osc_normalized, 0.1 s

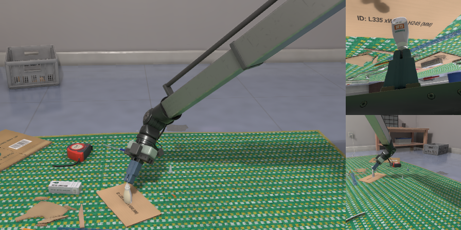R 643 634 90, -50 44 -74, -66 -76 0, 2. Camera -558 672 806, 92 -14 -38, -14 -99 2

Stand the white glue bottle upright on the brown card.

[0.000, 0.000, 0.000, 0.000, 0.000, 0.000, 0.52]
